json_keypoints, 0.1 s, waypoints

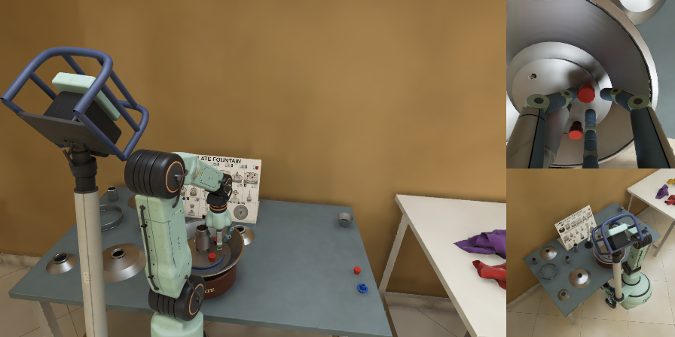R 265 -57 140, 0 0 -100, -27 -96 0, 36, tips 0 -29 147, 22 12 147, -21 12 147. Base. Camera -599 -237 913, 88 7 -47, 10 -99 4
{"arm": {"points": [265.1, -57.2, 260.1, 272.7, -30.1, 140.2, 257.5, -83.9, 140.1], "thumb": [0.0, -28.5, 147.2], "index": [22.0, 12.3, 146.8], "middle": [-21.1, 11.8, 146.6]}, "base": [0.0, 0.0, 0.000]}

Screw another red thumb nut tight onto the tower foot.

{"arm": {"points": [276.2, -59.8, 260.1, 282.5, -40.3, 140.1, 270.9, -80.6, 140.2], "thumb": [0.0, -24.2, 147.0], "index": [21.8, 12.3, 146.8], "middle": [-21.5, 12.3, 146.4]}, "base": [-0.2, 0.1, 0.000]}
